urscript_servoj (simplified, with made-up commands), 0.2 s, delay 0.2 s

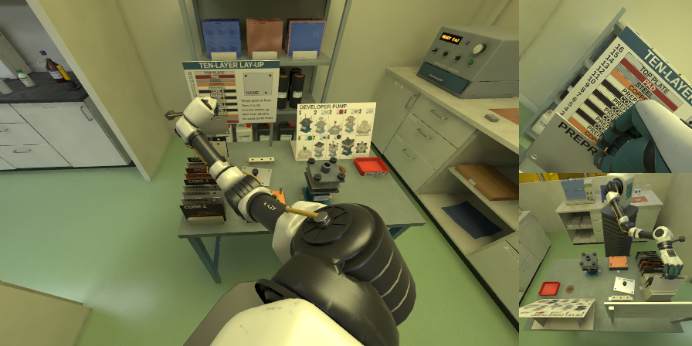R joints 46 18 65 -27 -58 38, 669 -497 300, 33 -37 -87, 65 -58 49, 0, tips 16 42 123, 21 52 125, 4 51 124, -12 50 121, -28 50 109. Torso joints 441. Base. Head -52 46. Camera 44 -68 706, 43 -55 -72, -78 -62 0
servoj([0.8072, 0.3067, 1.1390, -0.4780, -1.0125, 0.6642])
rq_move(255)
set_thumb([0.016, 0.042, 0.123])
set_index([0.021, 0.052, 0.125])
set_middle([0.004, 0.051, 0.124])
set_ring([-0.012, 0.050, 0.121])
set_little([-0.028, 0.050, 0.109])
set_torso([0.441])
set_base([0.000, 0.000, 0.0000])
set_head([-0.9016, 0.7987])

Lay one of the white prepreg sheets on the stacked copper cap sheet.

servoj([0.5288, 0.3700, 1.4248, -0.6877, -0.8612, 0.8421])
set_thumb([0.020, 0.075, 0.104])
set_index([0.019, 0.032, 0.115])
set_middle([0.004, 0.045, 0.120])
set_ring([-0.011, 0.048, 0.119])
set_little([-0.028, 0.051, 0.109])
set_base([0.000, 0.000, 0.0004])
